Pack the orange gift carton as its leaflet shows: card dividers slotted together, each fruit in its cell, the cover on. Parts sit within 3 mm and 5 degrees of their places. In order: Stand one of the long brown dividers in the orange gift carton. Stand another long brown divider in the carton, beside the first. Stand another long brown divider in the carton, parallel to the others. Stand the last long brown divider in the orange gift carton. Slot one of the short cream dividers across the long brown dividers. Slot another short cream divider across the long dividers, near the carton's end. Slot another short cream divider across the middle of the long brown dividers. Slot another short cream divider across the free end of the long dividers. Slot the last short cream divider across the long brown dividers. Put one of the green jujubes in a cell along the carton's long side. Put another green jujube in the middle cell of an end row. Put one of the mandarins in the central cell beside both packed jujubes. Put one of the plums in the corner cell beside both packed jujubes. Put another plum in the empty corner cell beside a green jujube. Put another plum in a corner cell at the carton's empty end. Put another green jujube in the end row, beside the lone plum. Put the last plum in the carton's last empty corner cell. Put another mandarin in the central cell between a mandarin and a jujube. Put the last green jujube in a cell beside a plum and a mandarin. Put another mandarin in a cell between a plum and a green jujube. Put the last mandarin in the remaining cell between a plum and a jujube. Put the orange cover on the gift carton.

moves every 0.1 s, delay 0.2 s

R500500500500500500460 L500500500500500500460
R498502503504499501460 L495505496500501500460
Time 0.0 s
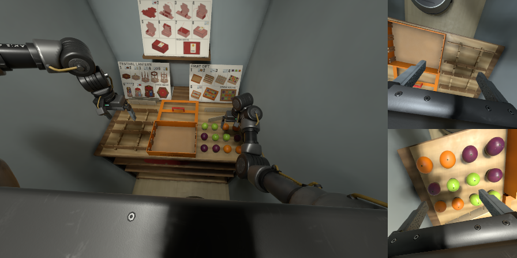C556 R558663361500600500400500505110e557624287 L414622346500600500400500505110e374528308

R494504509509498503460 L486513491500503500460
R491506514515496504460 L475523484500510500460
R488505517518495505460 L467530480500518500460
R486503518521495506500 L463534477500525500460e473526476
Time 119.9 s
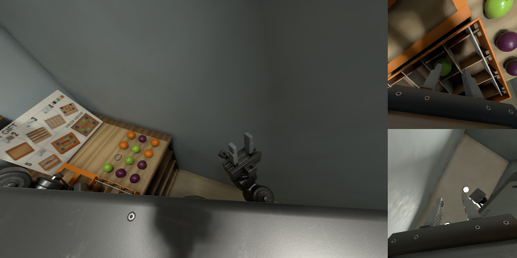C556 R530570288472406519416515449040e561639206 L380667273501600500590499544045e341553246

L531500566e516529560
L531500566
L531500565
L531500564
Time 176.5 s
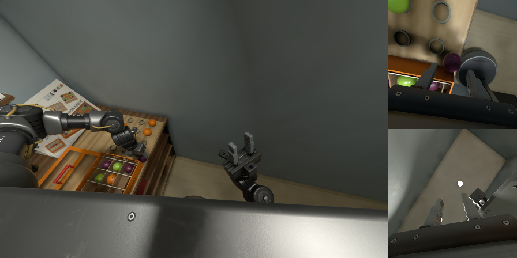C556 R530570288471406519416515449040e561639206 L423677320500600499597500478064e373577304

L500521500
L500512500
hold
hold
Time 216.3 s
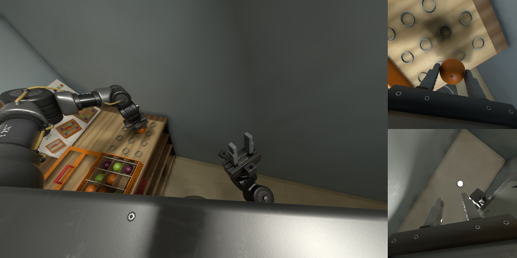C556 R530571288471406519416515449040e561639206 L417664349491599515585500553053e379569312

L485501429494500497500e466497468
L486501429494500497500
L486501430494500496500
L485501430494500496500
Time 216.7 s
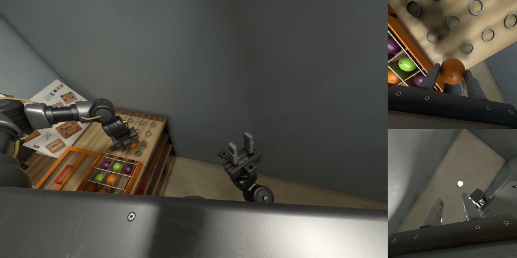C556 R530570288471406519416515449040e561639206 L412664326495599509585500553053e366568299

L485501430494500497500
L485501431495500498500
L488502439496500498500
L490505454
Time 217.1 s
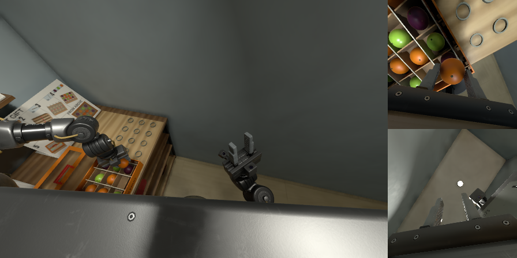C556 R530570288471406519416515449040e561639206 L407664299499600502585500553053e355568284

L494506471
L497504487
hold
hold
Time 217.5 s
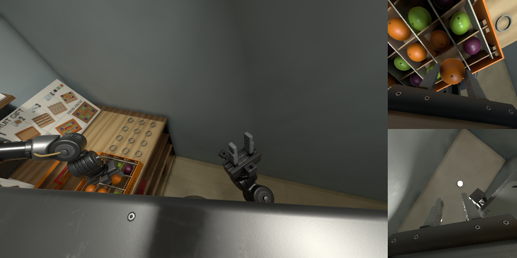C556 R530570288471406519416515449040e561639206 L404666286500600500585500553053e350568275

hold
L500508500
L500518500e503506504
L500524500499500500500
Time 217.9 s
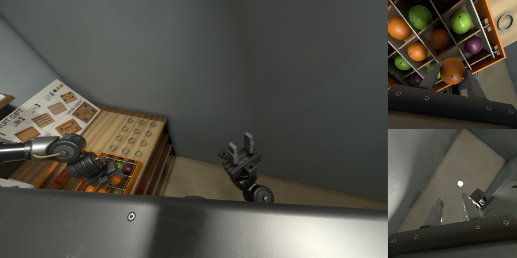C556 R530570288471406519416515449040e561639206 L404667286500600500585500553053e350568275

L500523500
L501520500
L500515500
L500509499
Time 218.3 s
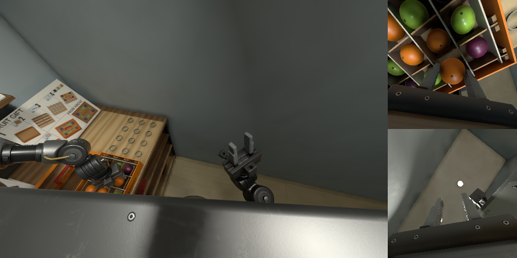C556 R530570288471406519416515449040e561639206 L404676286500600499585501553053e352572276

hold
L500501499
hold
hold
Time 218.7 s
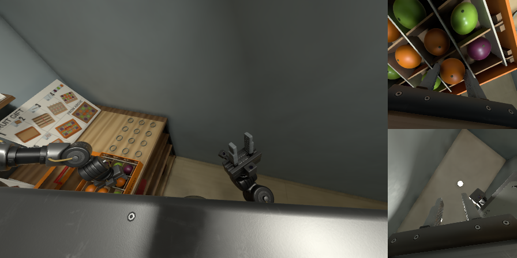C556 R530570288471406519416515449040e561639206 L404678286500600500585500553053e352573276

hold
L500500500500500500500
hold
hold
hold
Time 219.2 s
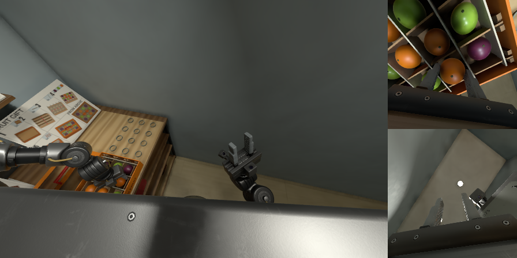C556 R530570288471406519416515449040e561639206 L404678286500600500585500553053e352573276

hold
hold
hold
hold
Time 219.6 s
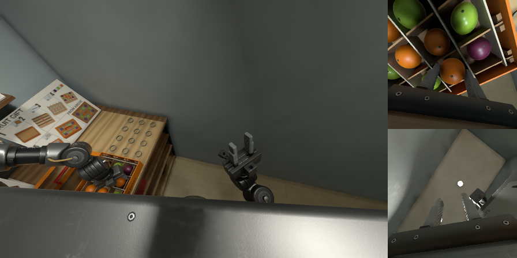C556 R530570288471406519416515449040e561639206 L404678286500600500585500553053e352573276

L500500500500500500510
L500500500500500500503
L500497500
L500485500
L495474501500501500500
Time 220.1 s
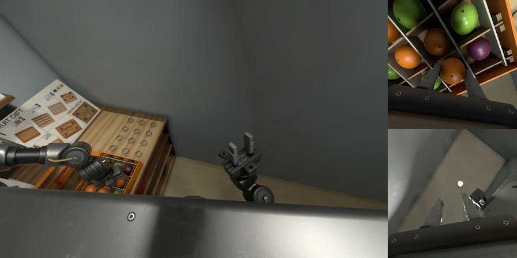C556 R530570288471406519416515449040e561639206 L404678286500600500585500553056e352573276

L475470503500506500500
L455475505499511500500
L440484506500516500500
L434492507500519500500
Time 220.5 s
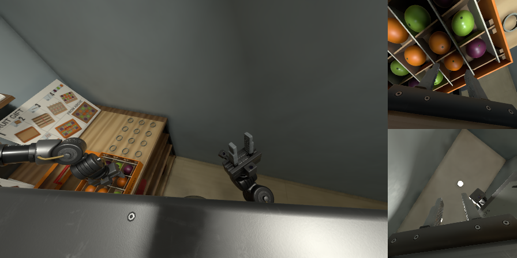C556 R530570288472406519416515449040e560639206 L395668287500600500588500547056e347564268

L432497508500521500500
L433498509500521500500
L433498508500521500500
L433498508500521500500
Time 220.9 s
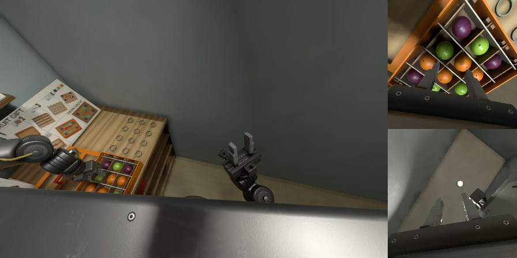C556 R530570288471406519416515449040e561639206 L373666290500600499597500525056e342555253

L434499507500521500500
L433499508501521500500
L434499508501519500500
L437498508500517501500
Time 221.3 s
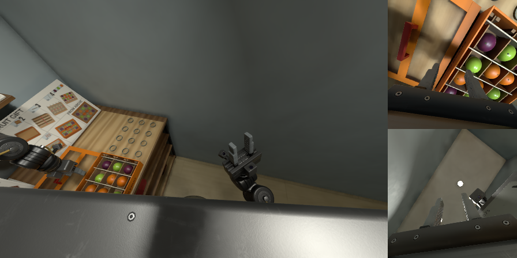C556 R530570288471406519416515449040e561639206 L347665292501600499600499498056e342553249

L449498507500511501500
L464498505
L481499502500502501500
hold
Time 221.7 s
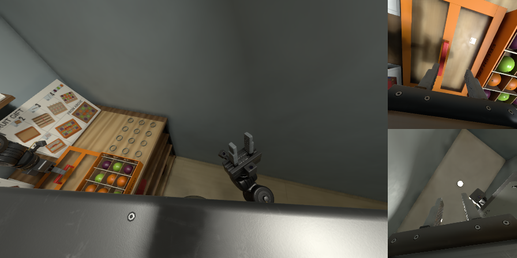C556 R530570288471406519416515449040e561639206 L323665295501600500598499479056e342555252

hold
hold
L500502500500499500480
L500512498
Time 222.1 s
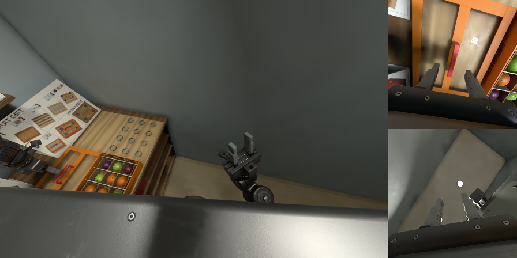C556 R530570288471406519416515449040e561639206 L322664295500600499597500478056e342555253

L500524497500500500500
L501533496
L501535498e505517518
L500531499
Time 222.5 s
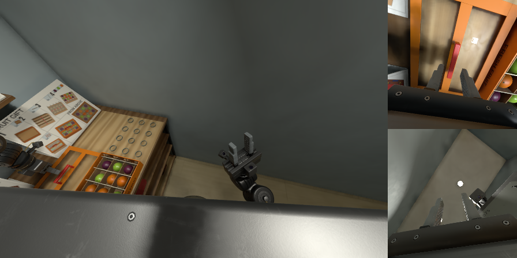C556 R530570288471406519416515449040e561639206 L322672295500600499598500478036e343559256

L500525501
L500515499
hold
hold
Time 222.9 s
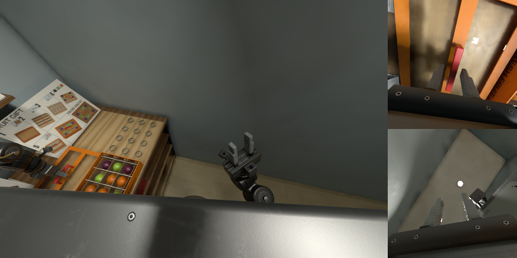C556 R530570288471406519416515449040e561639206 L322682294500600499598500478036e345564261

hold
hold
hold
L500500500500500500464
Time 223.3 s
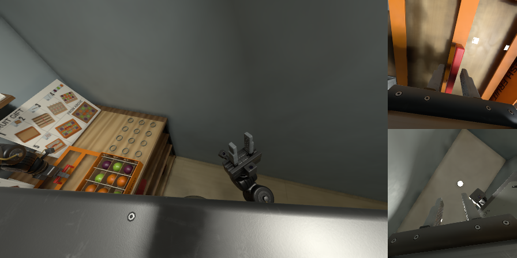C556 R530570288471406519416515449040e561639206 L322683294500600500598500478036e345564261

hold
hold
hold
hold
hold
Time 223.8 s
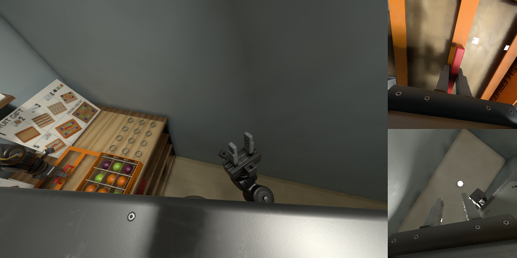C556 R530570288471406519416515449040e561639206 L322683294500600500598500478014e345564262

L500497501
L500485501
L500469500
L500451499
L503441499
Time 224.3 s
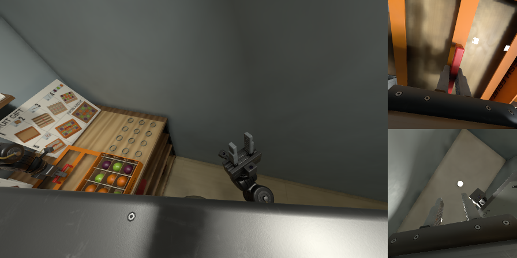C556 R530570288471406519416515449040e561639206 L322677294500600500598500478014e344561258

L515444497
L531457493
L548477490
L560492487
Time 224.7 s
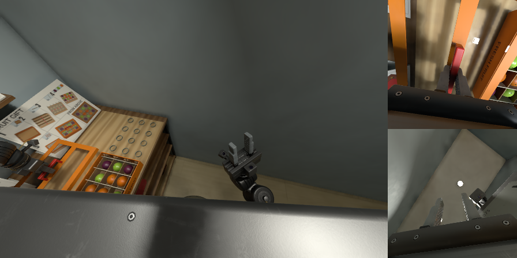C556 R530570288472406519416515449040e561639206 L329656293499600500598501478014e341551246

L568502486
L569505485
L569506485
L568506486
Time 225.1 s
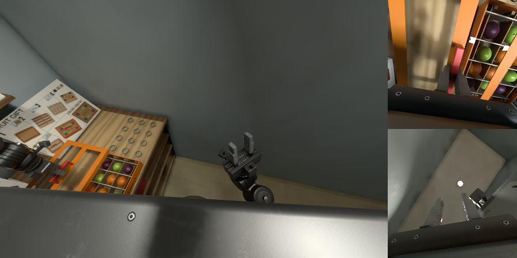C556 R530570288472406519416515449040e561639206 L351656288499600500598501478014e341548242

L567506486
L563508487
L549511489
L534513492
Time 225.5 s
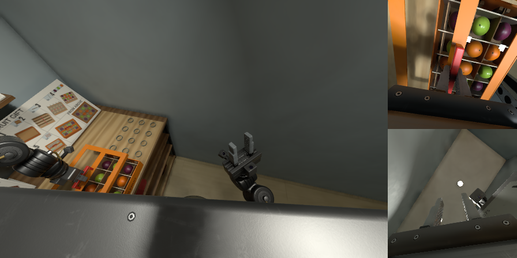C556 R530570288472406519416515449040e561639206 L376659283499600500598500478014e341552248

L517510496
hold
hold
hold
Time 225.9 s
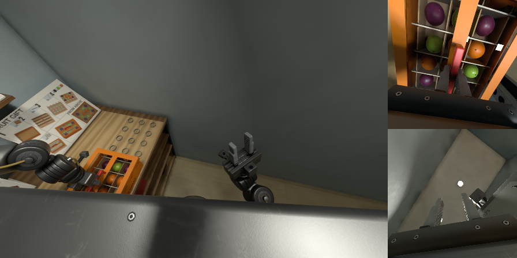C556 R530570288471406519416515449040e561639206 L385662281500600499598500478014e343557254

hold
L500501501
L500503501
L500505500
L500506500
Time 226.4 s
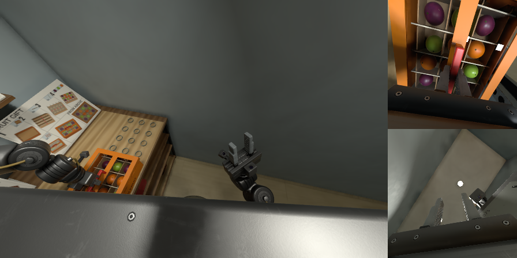C556 R530570288471406519416515449040e561639206 L385663281500600499598500478014e343557255

L500506500
L500506500
L500506500
L500506500
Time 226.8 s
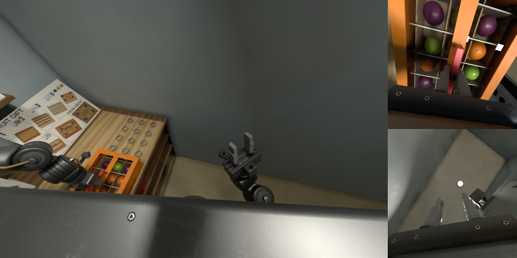C556 R530570288471406519416515449040e561639206 L385665281500600499598500478014e343558255

L500506500
L500507500
L500507500
L500506501
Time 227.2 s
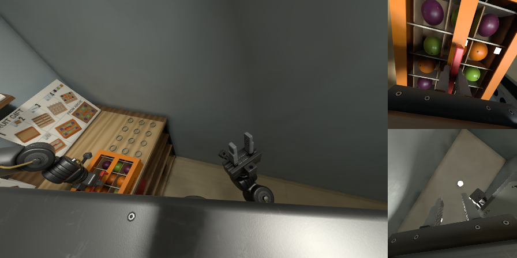C556 R530570288471406519416515449040e561639206 L385667281500600499598500478014e343559257

L500499500500500500500
L501499501500500500500
L500499501500500500500
hold
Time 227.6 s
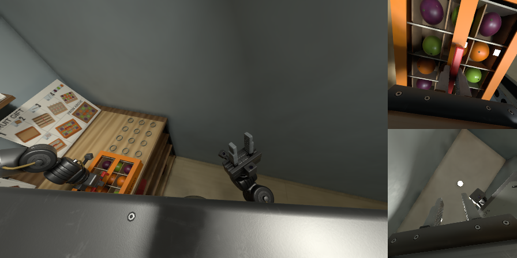C556 R530570288471406519416515449040e561639206 L385668281500600499597500478014e343560257

hold
hold
hold
L501500500501500500500
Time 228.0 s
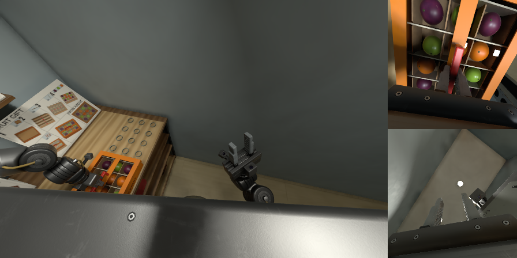C556 R530570288471406519416515449040e561639206 L385668281500600499597500478014e343560257

hold
L501501499502500500500
L500502499503500499500
L500504499504500499500
L500505500503500499500
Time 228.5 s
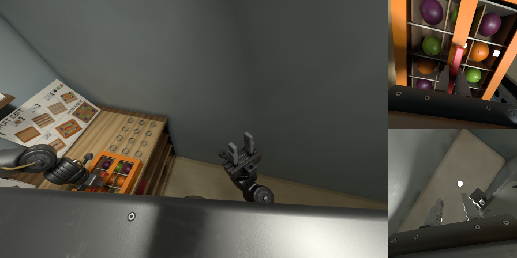C556 R530570288471406519416515449040e561639206 L385669281500600501597500478014e343559256

L500504500
L500502500501500500500
hold
hold
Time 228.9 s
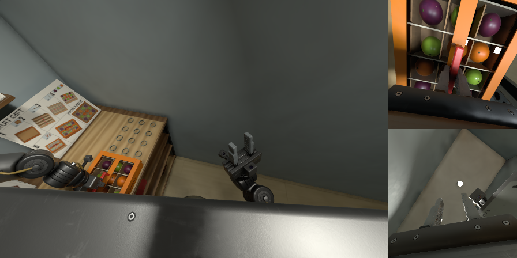C556 R530570288471406519416515449040e561639206 L385670281501600504597500477014e343559255

L500500500500500500520
hold
hold
hold
hold
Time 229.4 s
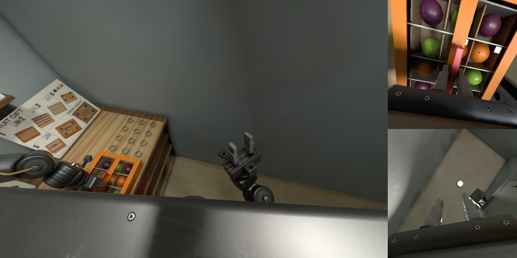C556 R530570288471406519416515449040e561639206 L385670281501600504597500478033e343559255

L501492500
L500481500
L500467500
L500457500
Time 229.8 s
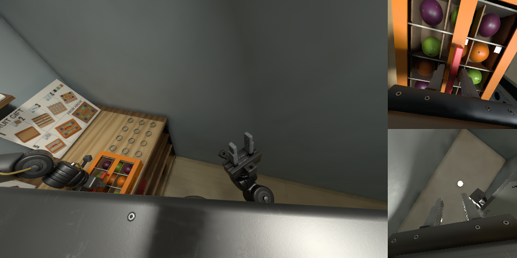C556 R530570288471406519416515449040e561639206 L385668280501600504597500477034e343558253

L501458500
L500466500
L500480500
hold
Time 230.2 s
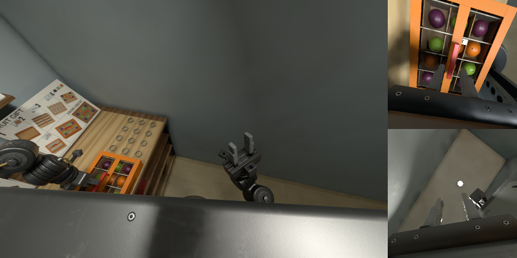C556 R530570288472406519416515449040e561639206 L385652281501600504597500478034e341551247

L500498500
hold
hold
hold
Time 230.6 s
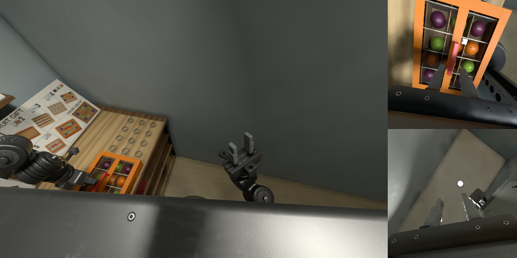C556 R530570288471406519416515449040e561639206 L385650280501600504597500478034e341550246

hold
hold
L501500501
hold
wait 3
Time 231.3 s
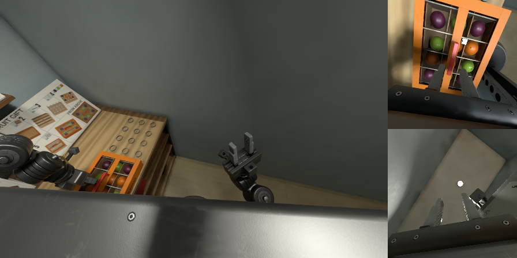C556 R530570288471406519416515449040e561639206 L385650281501600504597500478034e341550247

hold
hold
hold
hold
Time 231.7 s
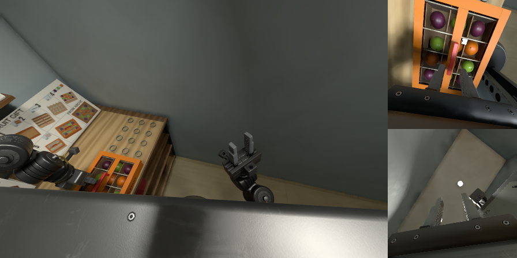C556 R530570288471406519416515449040e561639206 L385650281501600504597500478034e341550247

hold
hold
hold
hold
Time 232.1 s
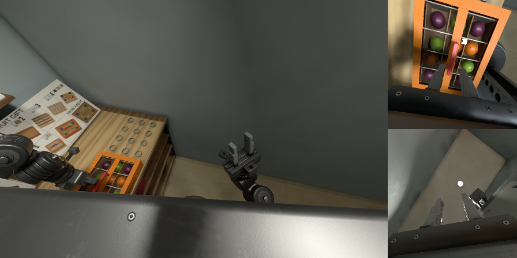C556 R530570288471406519416515449040e561639206 L385650281501600504597500478034e341550247

done
